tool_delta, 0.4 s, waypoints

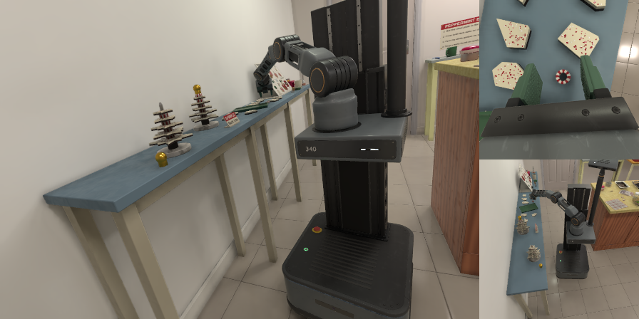R 147 112 1550, 11 66 74, 99 0 -14, 56. Base. Camera 1042, -6 32 95, 98 20 0

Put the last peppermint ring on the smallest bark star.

R498499505500501500500 B500500500
